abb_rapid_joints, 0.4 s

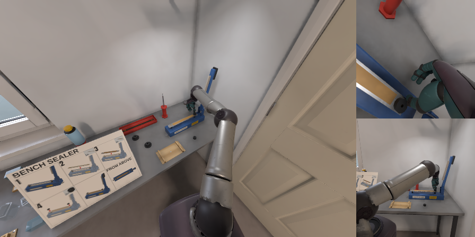R joints 35 71 53 41 -52 57 -27, 750 -223 828, -15 -31 -94, 92 31 -25, 34, tips 17 25 124, 24 74 125, 6 74 125, -10 40 66, -22 39 60. Torso joints 569. Base. Camera 24 128 1461, 71 -22 -67, -29 -96 0
MoveAbsJ [34.8,71.0,53.1,40.6,-52.2,56.9,-27.4], vmax, fine, tool0;
g_MoveTo 34.0;
Set_thumb [17.3,24.9,123.6];
Set_index [23.8,74.0,125.4];
Set_middle [6.1,73.8,125.5];
Set_ring [-9.7,40.5,66.1];
Set_little [-21.6,39.1,60.0];
Set_torso [568.7];
Set_base [0.0,0.0,0.0];

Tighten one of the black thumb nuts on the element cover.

MoveAbsJ [43.9,65.8,55.4,56.9,-52.5,49.2,-23.3], vmax, fine, tool0;
g_MoveTo 41.1;
Set_thumb [14.1,17.3,124.3];
Set_index [23.8,74.8,125.8];
Set_middle [6.1,74.2,125.6];
Set_ring [-9.7,40.5,65.6];
Set_little [-21.5,39.1,60.0];
Set_base [0.1,-0.2,-0.1];
